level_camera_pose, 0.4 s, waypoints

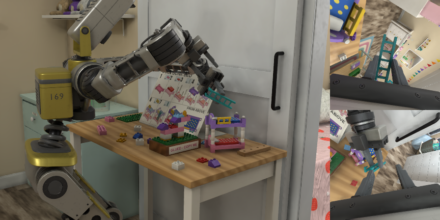R 159 170 1457, 66 69 29, 74 -67 -8, 52. L 203 273 1477, 25 44 -86, 46 -84 -29, 31. Base. Camera 498, 0 21 98, 100 -1 0
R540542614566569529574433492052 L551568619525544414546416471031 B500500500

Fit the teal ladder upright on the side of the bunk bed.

R543546617568567530571430497052 L556559626528532409570428497000
